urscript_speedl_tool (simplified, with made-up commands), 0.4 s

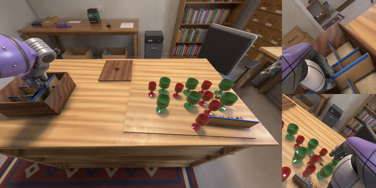R 340 166 169, 0 100 0, 0 0 100, 96, tips 15 -12 123, 21 106 124, 4 106 125, -13 107 122. L -490 364 379, -7 100 -2, 100 7 3, 0, tips 15 -40 124, 24 -54 125, 6 -54 126, -10 -37 62. Base. Head 0 48. Camera 457, 0 74 67, 100 0 0

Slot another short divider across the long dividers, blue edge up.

right: speedl(in_tool([0.000, 0.000, 0.000, 0.00, 0.00, 0.00]), a=5)
right: rq_move(0)
right: set_thumb([0.000, 0.000, 0.000])
right: set_index([0.000, 0.000, 0.000])
right: set_middle([0.000, 0.000, 0.000])
right: set_ring([0.000, 0.000, 0.000])
left: speedl(in_tool([0.007, 0.001, 0.009, 0.00, 0.00, 0.00]), a=5)
left: rq_move(255)
left: set_thumb([0.000, 0.000, 0.000])
left: set_index([0.000, 0.000, 0.000])
left: set_middle([0.000, 0.000, 0.000])
left: set_ring([0.000, 0.000, 0.000])
set_base([0.000, 0.000, 0.000])
set_head([0.00, 0.00])
